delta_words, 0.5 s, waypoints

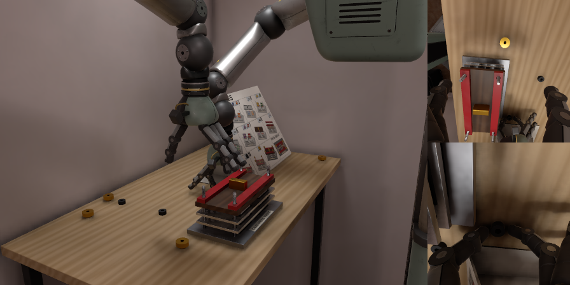R 25 432 1041, 4 99 9, -95 1 31, 25, tips 0 -23 144, 23 99 132, 0 20 145, -23 101 131. L -41 260 782, -1 100 0, -87 -1 49, 126, tips 0 75 145, 23 -102 129, 0 -74 147, -23 -98 133. Base. Camera 1250, 0 27 96, 100 2 0

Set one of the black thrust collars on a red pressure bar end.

R right 1 down 1 near 1 tipaway 0 close 15t500503501i500504497m500497501r500501499 L left 10 away 13 close 16t500488500i500500500m500512500r500495495 B500500500
